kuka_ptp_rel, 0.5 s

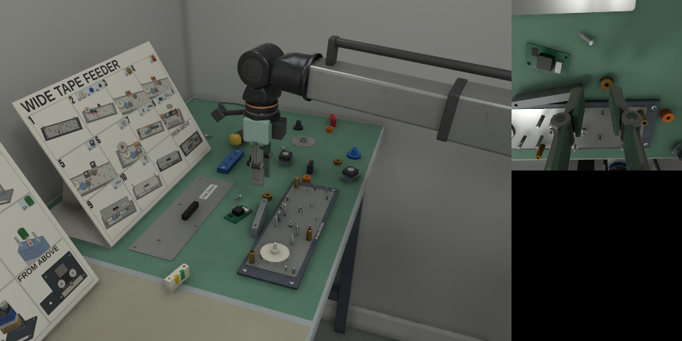R joints 9 93 158 207 0 -93 -9, 864 -121 67, 0 1 -100, 0 -100 -1, 26. Torso joints 580. Base. Camera 578 673 561, 30 -81 -50, -94 -35 0

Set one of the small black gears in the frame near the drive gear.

PTP_REL {A1 5.34, A2 -0.29, A3 34.9, A4 33.5, A5 -0.25, A6 0.41, A7 -5.38}
GRIP(28.9)
